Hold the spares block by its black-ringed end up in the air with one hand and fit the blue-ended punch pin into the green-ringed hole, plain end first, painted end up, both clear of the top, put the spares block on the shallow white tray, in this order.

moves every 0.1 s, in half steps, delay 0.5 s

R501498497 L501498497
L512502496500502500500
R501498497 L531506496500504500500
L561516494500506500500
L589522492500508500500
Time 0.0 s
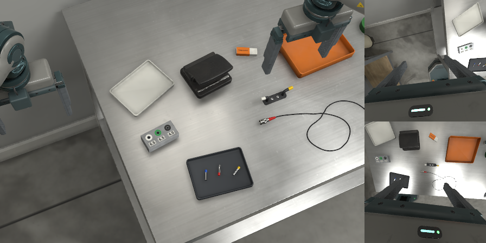C564 R573713390500600500594500534128e644658344 L434723356500600500594500534128e406669276

L612530490500510500500
L626534489500512500500
L633538489500512500500e540508548
L635540487502512499500e545508551
L635542487501512497500e553508556
L635544487501512497500
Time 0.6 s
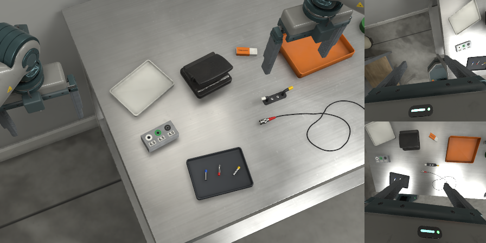C564 R573713390500600500594500534128e644658344 L441725355500600500595500532128e408670278

L635544487499512498500
L633546489500512500460
L631550490500512500460
L630554488501512497460
L627558487501512497460
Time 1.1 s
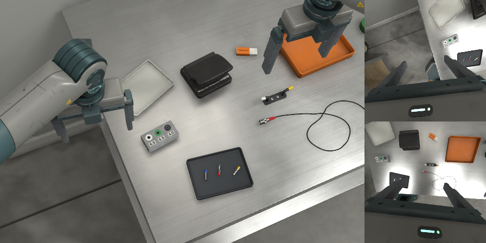C564 R573713390500600500594500534128e644658344 L468733354499600500597501524128e415671287

L626564489501514497460
L620570488502514499472e583536554
L617578490502514499500
L602586490502514499500
L588594490500516500500
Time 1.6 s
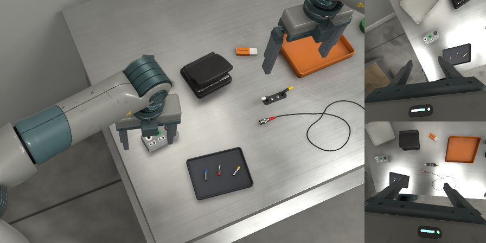C564 R573713390500600500594500534128e644658344 L495744352499600500599501515083e429674299

L565592492502516499500
L542582493502514499500
L521558495
L508532497
hold
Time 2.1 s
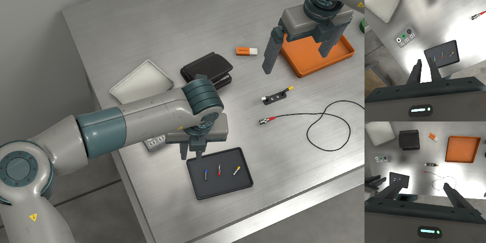C564 R573713390500600500594500534128e644658344 L520759350499600500600501506024e446682310

hold
hold
hold
hold
hold
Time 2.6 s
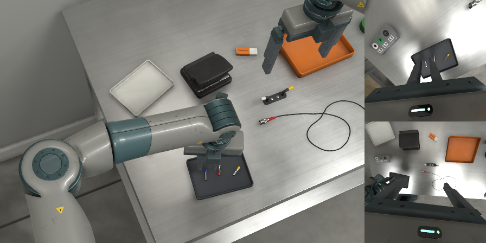C564 R573713390500600500594500534128e643658344 L529774350500600500600500498024e453692314

L497496495
L497494495500502500500
hold
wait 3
L501502497
L499506498500498500500
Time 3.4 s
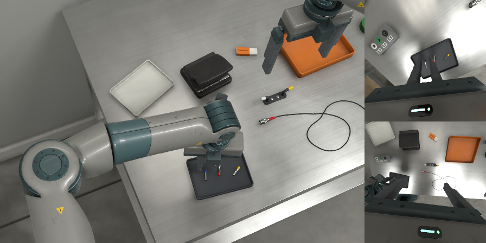C564 R573713390500600500594500534128e643658344 L529774350500600500600500497024e453692314

L499512498
L500514500499498498500
L499514498
L499512498500500500492
L499512498
L501510497
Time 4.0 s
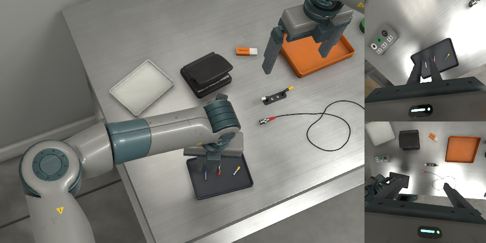C564 R573713390500600500594500534128e643658344 L529775350500600500600500497024e453692314

L501510497
L498508497
L498508497
L498508497
L499508498
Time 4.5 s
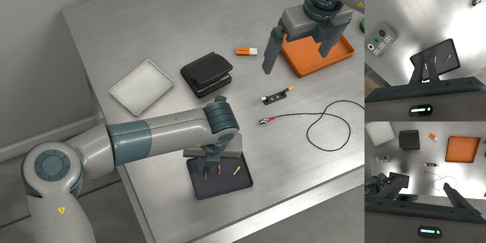C564 R573713390500600500594500534128e643658344 L529778350500600500600500497016e453694314

L499498498
hold
hold
hold
hold
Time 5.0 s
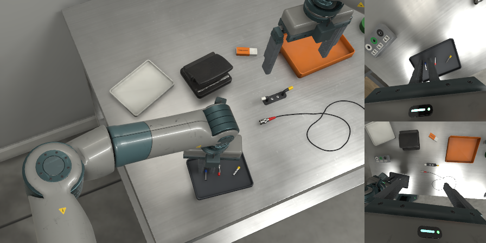C564 R573713390500600500594500534128e643658344 L529779350500600500600500497016e453695314

hold
L498498497500500500484
hold
hold
hold
hold
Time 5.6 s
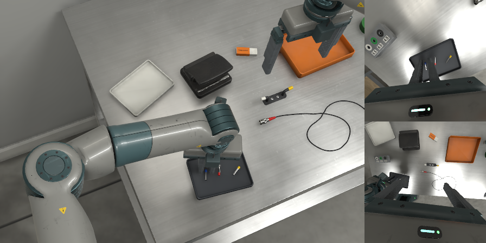C564 R573713390500600500594500534128e643658344 L529779350500600500600500497016e453695314

hold
L499480498
L497458499502500499500
L489428502508502494500
L482410505516504491500
L470402509524508486500
R495498496 L463406513532510483500
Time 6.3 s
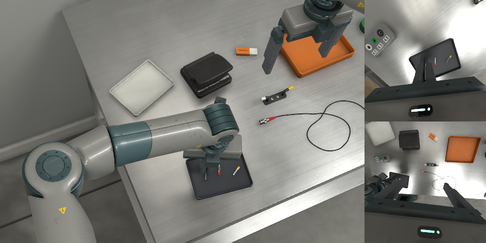C564 R573713390500600500594500534128e643658344 L529779350500600500600500497005e453695314

R485504493500508500500 L455414516538514481500
R470510492500516500500 L452422518542514480500
R449520486498526501500 L447426522542514480500
R430530483498534501500 L444430524542514480500
R412538478498542501500 L439434525544514482500
